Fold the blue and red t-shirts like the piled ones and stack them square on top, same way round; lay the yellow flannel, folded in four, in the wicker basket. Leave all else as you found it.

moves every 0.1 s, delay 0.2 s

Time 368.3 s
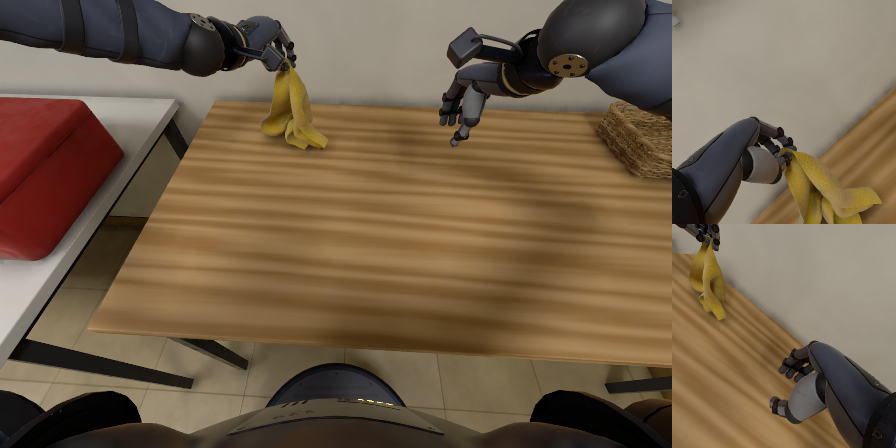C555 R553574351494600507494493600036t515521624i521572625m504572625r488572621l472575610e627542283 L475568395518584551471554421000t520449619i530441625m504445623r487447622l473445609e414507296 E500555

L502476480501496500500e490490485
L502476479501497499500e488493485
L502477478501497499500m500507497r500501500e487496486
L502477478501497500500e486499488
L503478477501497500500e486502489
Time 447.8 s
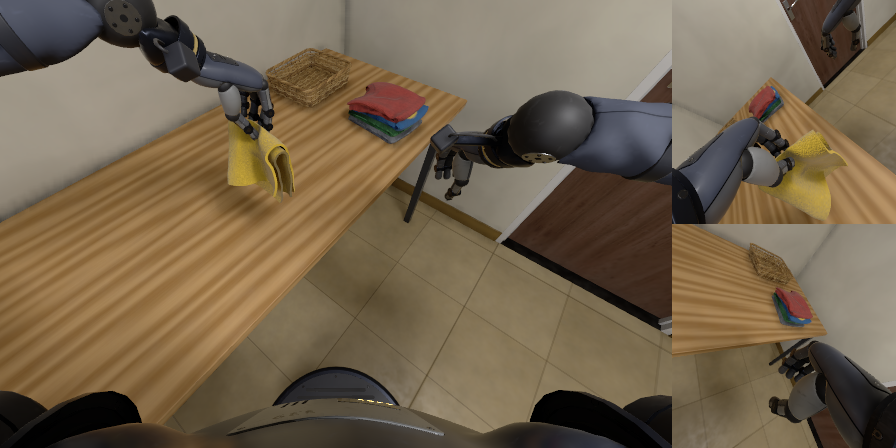C555 R555595339500600500494500600037t515521625i521572625m504572626r487573622l472575609e630541279 L467575350500600501424501435002t519457622i523439627m504443626r487449622l472448609e386527285 E500555

L502499499r500501500 B500500461
R503500499 B500500450
R502500499500501500500 B500500440
L501500500 B500500432
L501500500 B500500427
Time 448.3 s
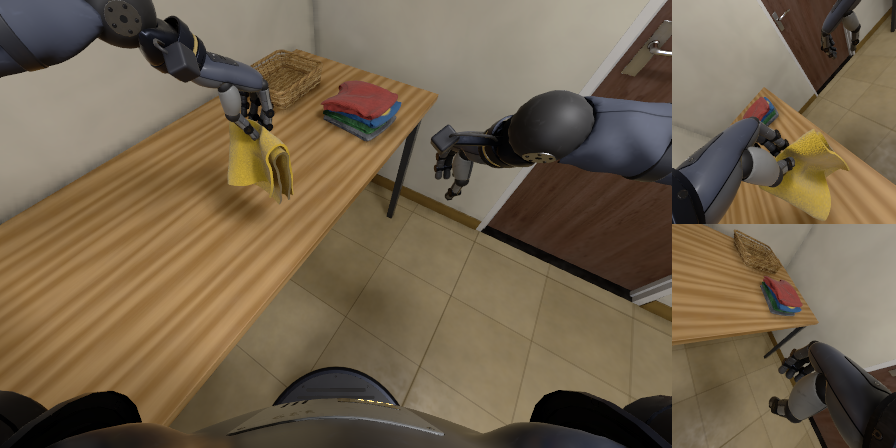C555 R555595339500600500494500600037t515521625i521572625m504572626r487573622l472575609e630541278 L467575350501600501424501435002t520457622i523439627m504443626r487450622l472448609e386527285 E500555

Lt501466480 B500500424
B500500423
R501500500 B500500424
Li497529487m501513494 B500500427
B500500433
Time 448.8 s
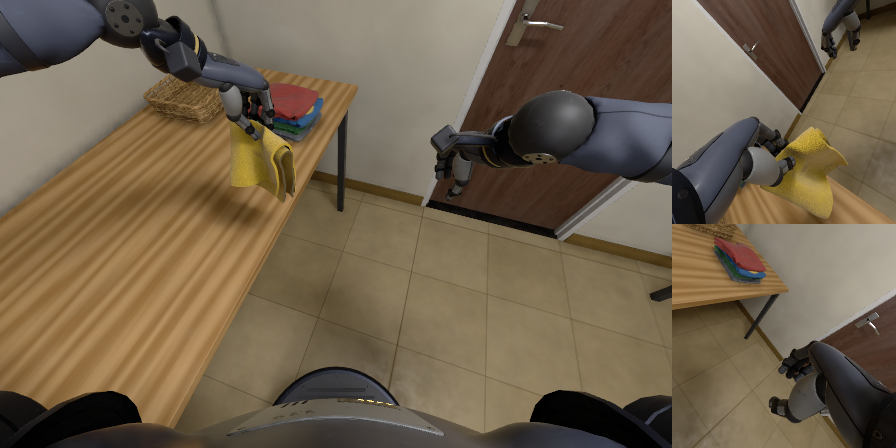C555 R555595338500600500494500600037t515521625i521572625m504572626r487573622l472575609e630541278 L468575350501600500424501435001t521457622i523438627m504443626r487450622l472448609e386527285 E500555

B500500440
B500500449
Lt500466480 B500500460
R498500500 B500500473
L498500500l500501500 B500500486
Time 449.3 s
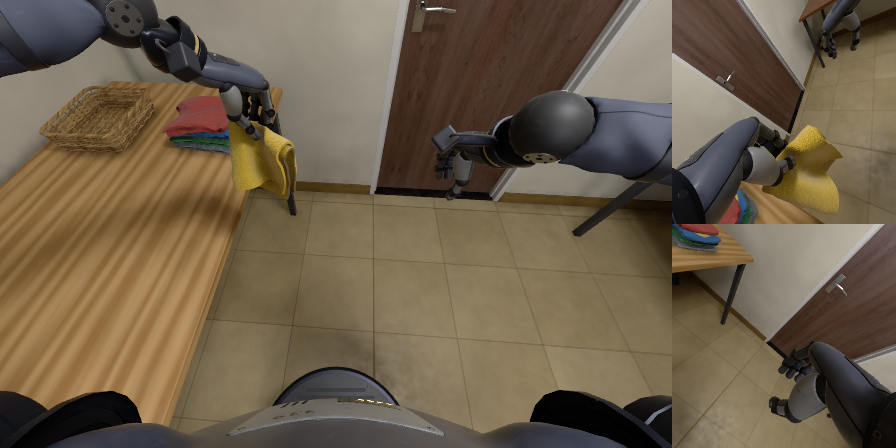C555 R556595339500600500494500600037t515521625i521572625m504572626r487573622l472575609e630541278 L468575350500600500424501435000t521457622i521438627m504445626r487450622l472448609e386527285 E500555

R498499500500499500500 L497500499 B502500496
Lr500501500 B508500500
B517500501
B526500501
B534500501
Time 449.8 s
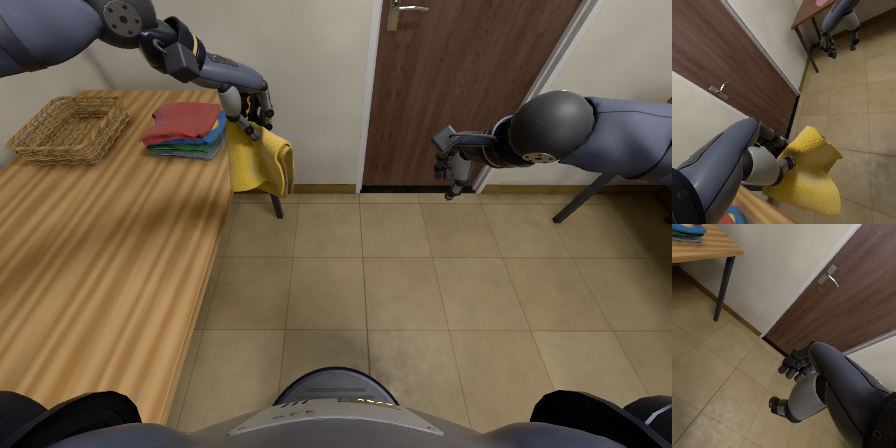C555 R555595339500600500494500600037t515521625i521572625m504572626r487573622l472575609e630541279 L467575350500600501424501435000t521456622i521438627m504445626r487451622l472449609e386527286 E500555

R500502503 B542500501
B549500501
B556500501
B561500501
B565500501
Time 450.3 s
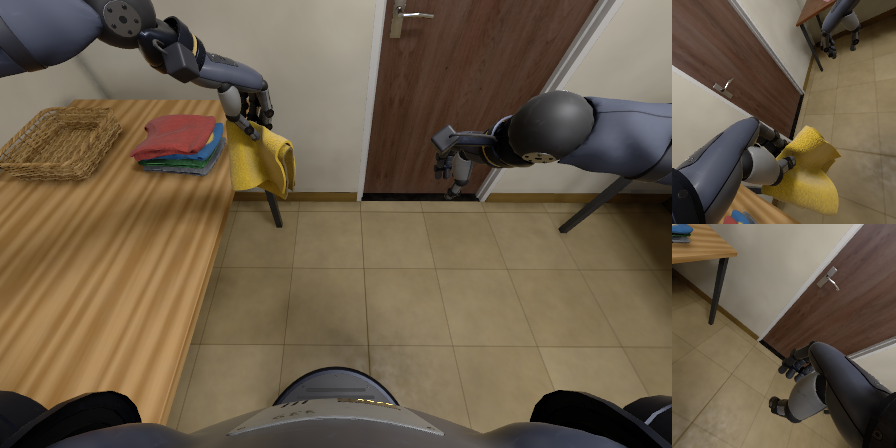C555 R555595339500600500494500600037t515521625i521572625m504572626r487573622l472575609e630541279 L467575350501600501424501435000t521456622i521438627m504445626r487451622l472449609e386527285 E500555

B568500501
B570500502
B571500502
B570500502
B569500501
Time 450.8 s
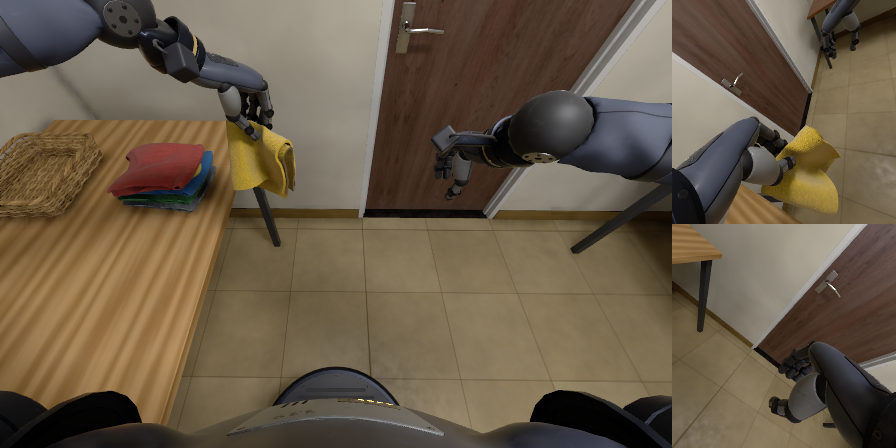C555 R555595339500600500494500600037t515521625i521572625m504572626r487573622l472575609e630541278 L467575350501600501424501435000t521456622i521438627m504445626r487451622l472449609e386527285 E500555

B566500501
B562500501
L500499499 B557500501
B552500501
B545500501
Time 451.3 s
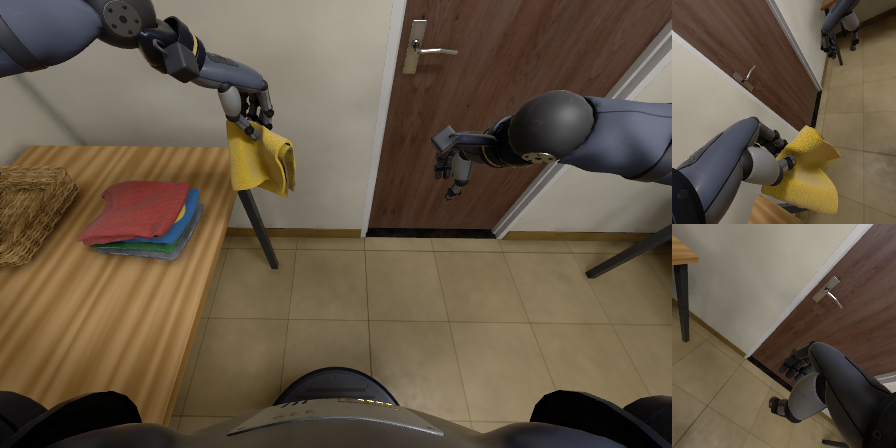C555 R555596338500600500494500600037t515521625i521572625m504572626r487573622l472575609e630541278 L467576350501600500424501435000t521456622i521438627m504445626r487451622l472449609e386527284 E500555

B537500501
B529500501
B520500500
B511500500
B504500502
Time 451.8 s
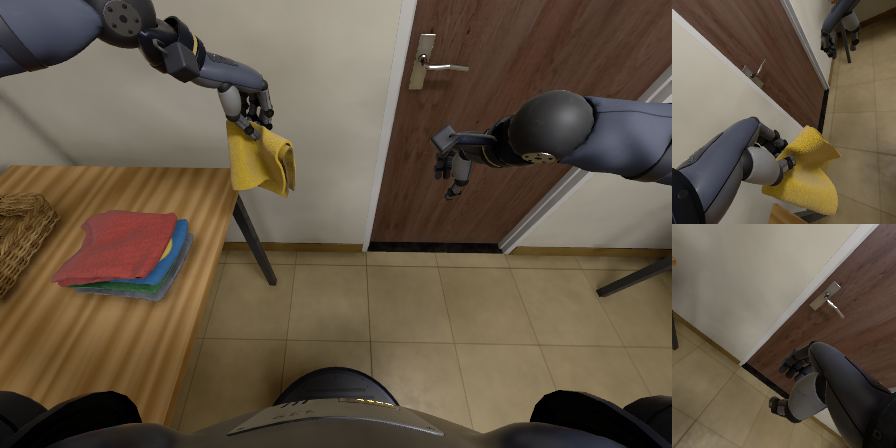C555 R555596338500600500494500600037t515521625i521572625m504572626r487573622l472575609e630541278 L467576350501600500424501435000t521456622i521438627m504445626r487451622l472449609e386527284 E500555

B505500509
B510501520
B516501532
R498501504 L497502504 B522501542
B527502551
